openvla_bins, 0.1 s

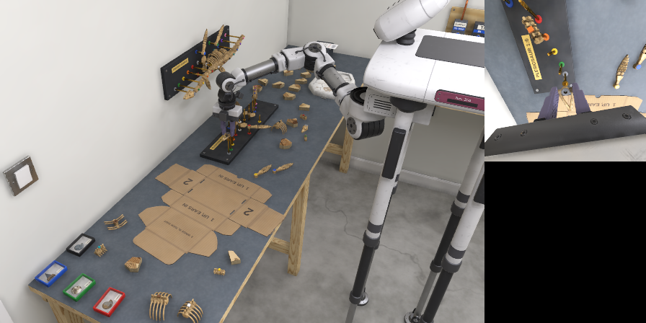R -58 -120 1732, 1 80 59, 92 22 -31, 27. Base. Camera 1062, -1 -80 -60

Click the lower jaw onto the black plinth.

128 129 129 128 128 128 0 128 128 128
